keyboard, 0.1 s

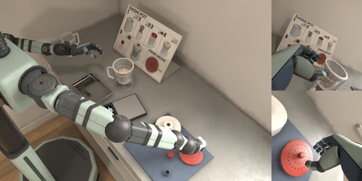R 264 1047 495, 1 100 -1, 80 0 60, 36, tips 13 15 104, 17 64 105, 3 64 105, -11 63 102. L -202 929 992, 83 17 -52, -53 1 -85, 37, tips 13 -15 104, 18 -65 105, 4 -65 105, -11 -65 102. Base. Camera 1130, 0 78 62, 100 0 0

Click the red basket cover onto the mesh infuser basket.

R> f4 w1 x1 thumb 0 1 0 index 0 -1 0
